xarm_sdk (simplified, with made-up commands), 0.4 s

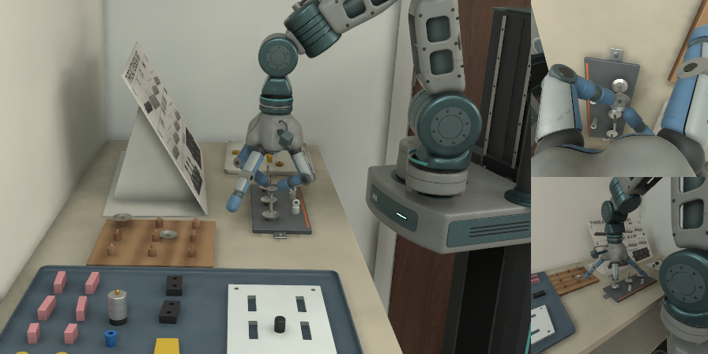R 423 33 61, 0 0 -100, 58 -82 0, 22, tips 0 -21 127, 123 0 139, 0 21 127, -125 0 137. Base. Camera 873 1170 504, -34 -89 -32, -94 34 4
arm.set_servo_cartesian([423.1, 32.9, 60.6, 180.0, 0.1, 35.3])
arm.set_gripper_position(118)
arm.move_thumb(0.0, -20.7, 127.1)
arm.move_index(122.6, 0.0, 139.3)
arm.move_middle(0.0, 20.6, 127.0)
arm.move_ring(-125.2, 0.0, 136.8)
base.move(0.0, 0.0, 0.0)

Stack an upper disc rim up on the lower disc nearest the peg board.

arm.set_servo_cartesian([422.7, 32.9, 53.5, 180.0, 0.1, 35.4])
arm.set_gripper_position(40)
arm.move_thumb(0.0, -17.9, 125.2)
arm.move_index(122.6, 0.0, 139.2)
arm.move_middle(0.0, 15.8, 123.6)
arm.move_ring(-125.5, 0.0, 136.5)
base.move(0.1, 0.0, 0.0)
